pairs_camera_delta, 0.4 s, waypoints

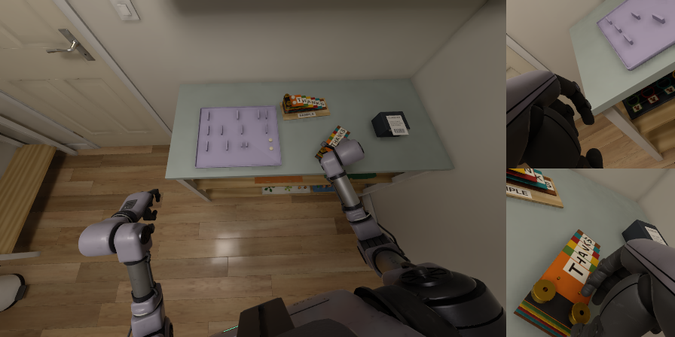R 373 -66 771, 1 37 93, 63 -73 28, 31, tips 15 23 124, 23 70 126, 5 68 125, -11 40 61, -27 39 54. L -359 142 629, 0 36 93, 15 92 -36, 15, tips 15 -25 109, 23 -67 109, 5 -43 74, -11 -40 66, -27 -38 59. Base. Head -17 69. Camera 784, 0 -36 -93

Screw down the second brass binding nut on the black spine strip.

R: position x=-1 y=+1 z=-1 rotation rx=-0.1 ry=-19.9 rz=-50.9 grip=-1 thumb thumb_x=+0 thumb_y=+1 thumb_z=+0 index index_x=+0 index_y=+0 index_z=+0 middle middle_x=+0 middle_y=+1 middle_z=+1 ring ring_x=+0 ring_y=-1 ring_z=+5 little little_x=+0 little_y=-1 little_z=+5 | L: position x=+1 y=+0 z=+0 rotation rx=+0.0 ry=-0.1 rz=+0.0 grip=+1 thumb thumb_x=+0 thumb_y=+0 thumb_z=+0 index index_x=+1 index_y=+0 index_z=+0 middle middle_x=+0 middle_y=+0 middle_z=+0 ring ring_x=+0 ring_y=+0 ring_z=+0 little little_x=+0 little_y=+0 little_z=+0 | base forward=+0 left=+0 turn_left=+0.0 | head pan=+0.1 tilt=+0.0
